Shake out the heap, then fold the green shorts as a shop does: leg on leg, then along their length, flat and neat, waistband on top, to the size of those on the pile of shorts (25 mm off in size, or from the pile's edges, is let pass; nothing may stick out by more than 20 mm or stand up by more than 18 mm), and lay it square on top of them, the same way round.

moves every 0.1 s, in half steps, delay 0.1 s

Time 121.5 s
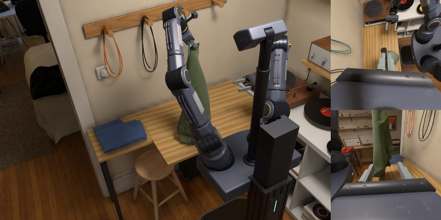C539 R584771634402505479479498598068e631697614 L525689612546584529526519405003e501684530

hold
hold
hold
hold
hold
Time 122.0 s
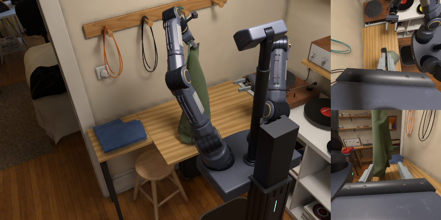C539 R584771634402505479479498598068e631697614 L525689612546584529526519405003e501684530

hold
hold
hold
R498500496498498500500 L500498498500504502500
R496500496 L500498498502508504500
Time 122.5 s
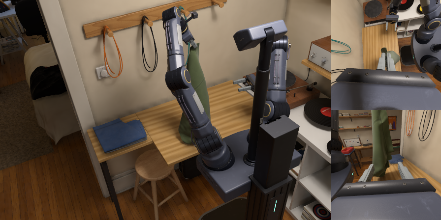C539 R584771634402505479478499598068e631697614 L525689612546584529524519405003e502684531

R494500498500498502500 L500498500506510506500
R494500498 L498498498508514506500
R494500498500496500500 L498498498510516508500
R494500498500496500500 L498498500510516508500
R494500498500496500500 L498498500510516508500
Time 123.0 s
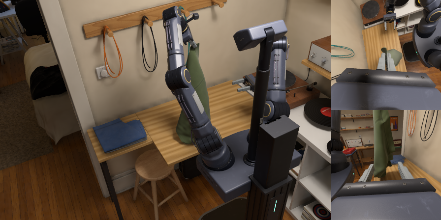C539 R583771634403504476476499597068e630698615 L525689613544585529509528404003e502685532

R494500498 L498498500510518508500
R492500498500496502500 L498498500510518508500
R492500498500496502500 L498498500510516510500
R494502498 L498498500510516510500
R494500498500496500500 L500496498510516508500
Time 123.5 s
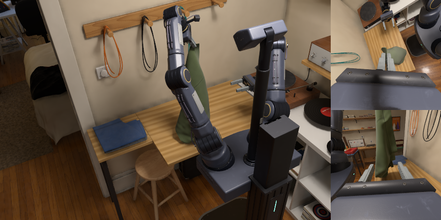C539 R581772634404503473473499596068e629699617 L525689614542586530494535407003e502685533

R494500498 L498498498510518508500
R492500498500496502500 L498498500510518508500
R492502498 L498498500510516508500
R494502498500496500500 L498498500510516510500
R494500498500496500500 L498498500510516510500
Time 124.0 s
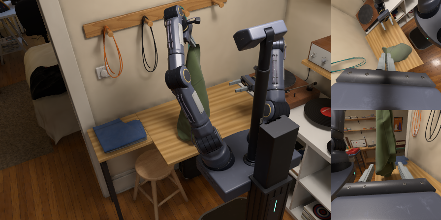C539 R579772634405503470470499595068e628700618 L524689615540586531476542413003e501685533

R494500498 L498496500510516508500
R492500498498498502500 L498496500510518508500
R492500498498496502500 L498498500510518508500
R494500498500496500500 L500498500508516508500
R494502498500496500500 L498498500510516510500
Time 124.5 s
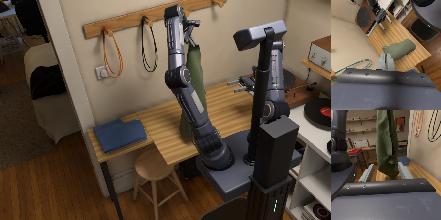C539 R577773634406502467467500594068e627701620 L524689616538587532458547422003e501685534

R494502498500496500500 L498498500510516510500
R492500498500496500500 L498498500510516508500
R492500498 L500498500510518508500
R494500498500498502500 L498496500510518508500
R494500498500496502500 L498496500510516508500
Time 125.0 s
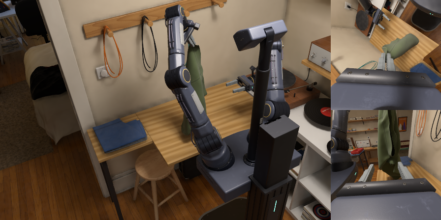C539 R575773635407501464464500593068e625703621 L523689617536587534442549435003e501685534

R494500498 L498498500510516508500
R492500496500496500500 L500498500510518510500
R492500498500496500500 L498496500510518510500
R494500498500496502500e508508506 L498496500510516508500
R496500498e514506504 L500498500508514506500
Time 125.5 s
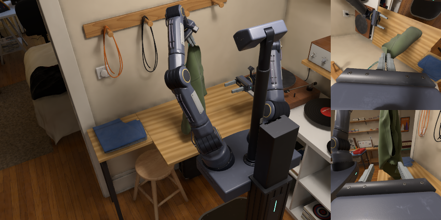C539 R573774635408500460460500592068e625704622 L523689618534587536430549448003e501685534

R496500498500498500500e508504504 L500498498506510506500
L500498498506508504500
R498500498
hold
hold
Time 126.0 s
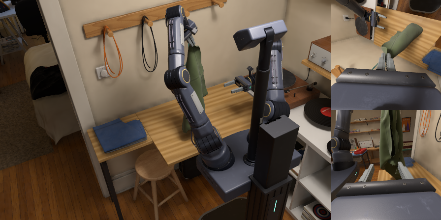C539 R572774635408500460460500592068e626704622 L523689618534587537426549454003e501685533

hold
hold
hold
L498496496
hold
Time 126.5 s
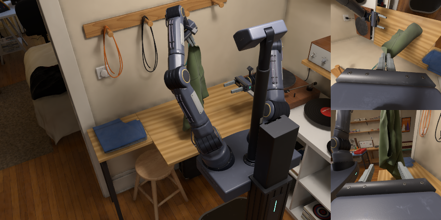C539 R572774635408500460460500592068e626704622 L522689618534587537426549454003e501685533

L500498496
hold
hold
hold
hold
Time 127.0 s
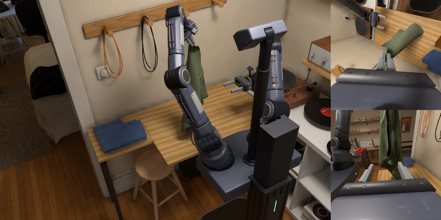C539 R572774635408500460460500592068e626704622 L522689618534587537426549454003e501685533

hold
hold
hold
hold
hold
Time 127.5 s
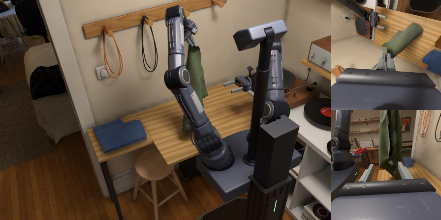C539 R572774635408500460460500592068e626704622 L522689618534587537426549454003e501685533

hold
hold
hold
hold
hold
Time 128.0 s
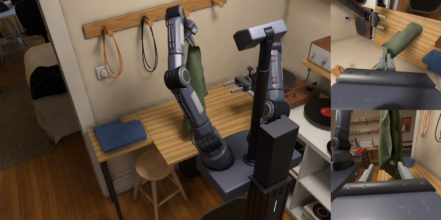C539 R572774635408500460460500592068e626704622 L522689618534587537426549454003e501685533

hold
hold
hold
hold
hold
hold
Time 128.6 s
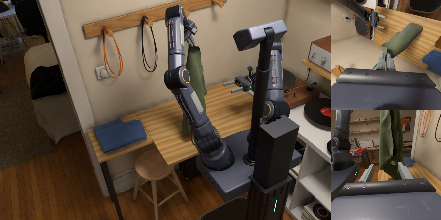C539 R572774635408500460460500592068e626704622 L522689618534587537426549454003e501685533

hold
hold
hold
hold
hold
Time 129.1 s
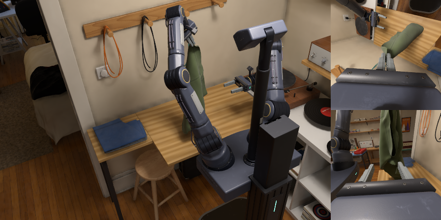C539 R572774635408500460460500592068e626704622 L522689618534587537426549454003e501685533

hold
hold
hold
hold
hold
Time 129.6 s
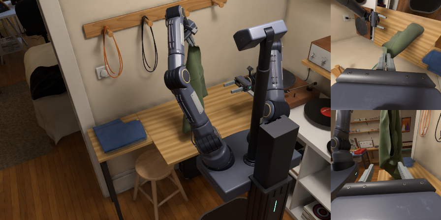C539 R572774635408500460460500592068e626704622 L522689618534587537426549454003e501685533

hold
hold
hold
hold
hold
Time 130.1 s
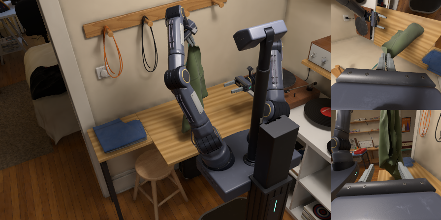C539 R572774635408500460460500592068e626704622 L522689618534587537426549454003e501685533

hold
hold
hold
hold
hold
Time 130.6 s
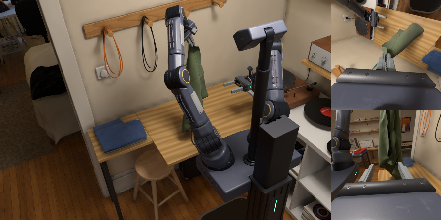C539 R572774635408500460460500592068e626704622 L522689618534587537426549454003e501685533

hold
hold
hold
hold
hold
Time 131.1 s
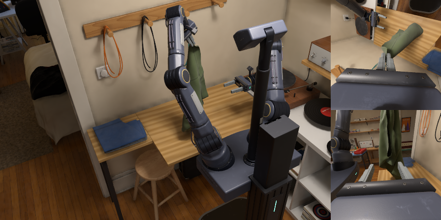C539 R572774635408500460460500592068e626704622 L522689618534587537426549454003e501685533

hold
hold
hold
hold
hold
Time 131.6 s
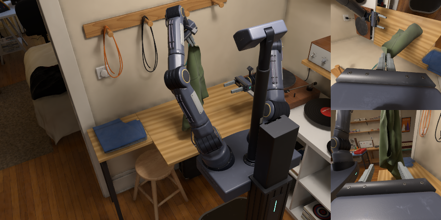C539 R572774635408500460460500592068e626704622 L522689618534587537426549454003e501685533

hold
hold
hold
hold
hold
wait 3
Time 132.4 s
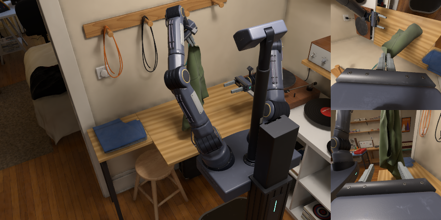C539 R572774635408500460460500592068e626704622 L522689618534587537426549454003e501685533

hold
hold
hold
hold
hold
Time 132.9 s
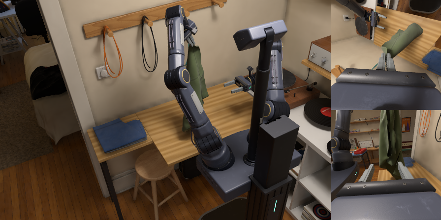C539 R572774635408500460460500592068e626704622 L522689618534587537426549454003e501685533

hold
hold
hold
hold
hold
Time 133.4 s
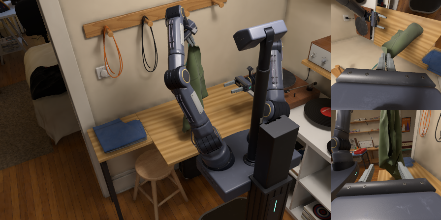C539 R572774635408500460460500592068e626704622 L522689618534587537426549454003e501685533

hold
hold
hold
hold
hold
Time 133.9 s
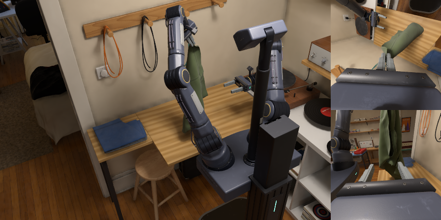C539 R572774635408500460460500592068e626704622 L522689618534587537426549454003e501685533

R490500496498498506497
R480504494494498512500
R468508490492500516500e498534528
R462508490490500520500e506540532
R460508490490498522483e510548536
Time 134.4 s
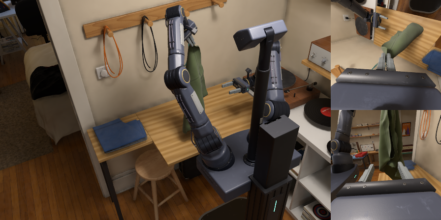C539 R567775634409490459459500591065e626711628 L522689618534587537426549454003e501685533

R460508490490498522479e508552534
R466506490490500518500e502546528
R476504492494500512500
R488500496498500508500
R496500496
